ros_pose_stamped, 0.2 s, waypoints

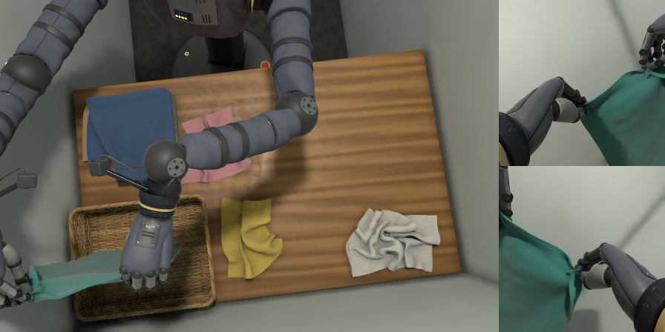R 795 -152 511, 59 25 -77, 70 30 64, 0, tips 20 49 121, 24 61 127, 6 55 126, -12 50 122, -28 51 109. L 743 37 512, 65 -15 -75, -76 -6 -64, 0, tips 16 -40 125, 22 -54 127, 4 -47 126, -13 -47 121, -28 -49 109. Base. Camera 579 216 1169, -9 -1 -100, -15 99 0
right_pose: {position: {x: 0.7953, y: -0.1521, z: 0.5107}, orientation: {x: 0.517, y: 0.785, z: 0.286, w: 0.187}}
right_gripper: {position: 0.0000}
right_thumb: {thumb_x: 0.0199, thumb_y: 0.0488, thumb_z: 0.1207}
right_index: {index_x: 0.0238, index_y: 0.0613, index_z: 0.1268}
right_middle: {middle_x: 0.0057, middle_y: 0.0547, middle_z: 0.1262}
right_ring: {ring_x: -0.0121, ring_y: 0.0495, ring_z: 0.1221}
right_little: {little_x: -0.0279, little_y: 0.0507, little_z: 0.1088}
left_pose: {position: {x: 0.7431, y: 0.0373, z: 0.5116}, orientation: {x: -0.663, y: 0.659, z: -0.302, w: 0.185}}
left_gripper: {position: 0.0000}
left_thumb: {thumb_x: 0.0164, thumb_y: -0.0399, thumb_z: 0.1251}
left_index: {index_x: 0.0218, index_y: -0.0539, index_z: 0.1267}
left_middle: {middle_x: 0.0044, middle_y: -0.0473, middle_z: 0.1255}
left_ring: {ring_x: -0.0129, ring_y: -0.0474, ring_z: 0.1212}
left_little: {little_x: -0.0279, little_y: -0.0486, little_z: 0.1088}
base: {forward: 0.0000, left: 0.0000, turn_left: 0.000}

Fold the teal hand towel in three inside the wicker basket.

right_pose: {position: {x: 0.7956, y: -0.1533, z: 0.5120}, orientation: {x: 0.517, y: 0.785, z: 0.285, w: 0.188}}
right_thumb: {thumb_x: 0.0211, thumb_y: 0.0796, thumb_z: 0.0997}
right_index: {index_x: 0.0189, index_y: 0.0308, index_z: 0.1124}
right_middle: {middle_x: 0.0052, middle_y: 0.0412, middle_z: 0.1188}
right_ring: {ring_x: -0.0130, ring_y: 0.0502, ring_z: 0.1218}
left_pose: {position: {x: 0.7416, y: 0.0393, z: 0.5111}, orientation: {x: -0.666, y: 0.658, z: -0.301, w: 0.182}}
left_gripper: {position: 0.0004}
left_thumb: {thumb_x: 0.0215, thumb_y: -0.0866, thumb_z: 0.0961}
left_index: {index_x: 0.0179, index_y: -0.0247, index_z: 0.1114}
left_middle: {middle_x: 0.0060, middle_y: -0.0336, middle_z: 0.1173}
left_ring: {ring_x: -0.0129, ring_y: -0.0472, ring_z: 0.1211}
